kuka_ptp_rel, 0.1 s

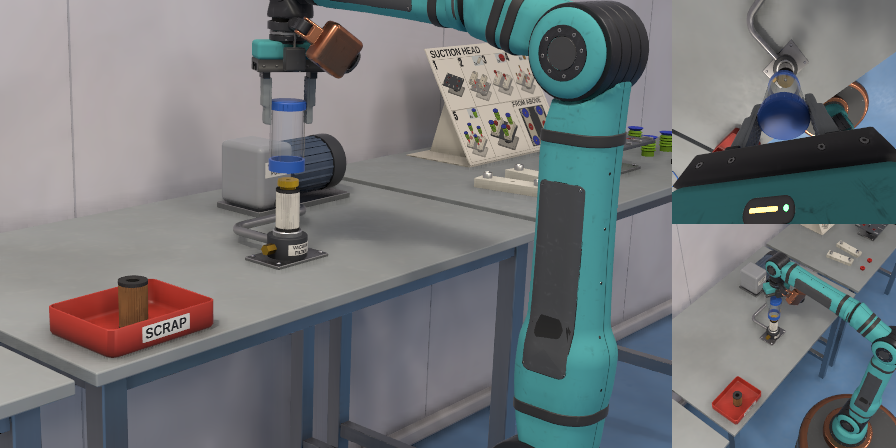R joints -7 -6 93 1 93 -152, 587 70 241, 0 1 -100, -36 -93 -1, 57. Camera -866 1120 530, 76 -60 -25, -62 -79 2

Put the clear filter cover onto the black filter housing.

PTP_REL {A1 0.04, A2 0.02, A3 0.10, A4 0.04, A5 -0.14, A6 -1.58}
GRIP(49.2)
